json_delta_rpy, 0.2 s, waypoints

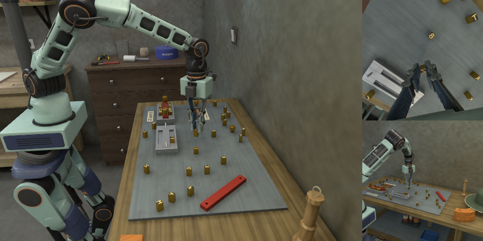R 560 -82 75, 1 0 -100, 82 -57 1, 15. Base. Camera 460 -929 517, 5 90 -44, 100 -7 -3

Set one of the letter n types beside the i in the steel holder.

{"arm": {"position": {"x": -54.7, "y": 1.2, "z": 21.0}, "rotation": {"roll": -0.1, "pitch": 0.5, "yaw": 20.5}, "grip": 0.06}, "base": {"forward": 0.0, "left": -0.1, "turn_left": 0.0}}
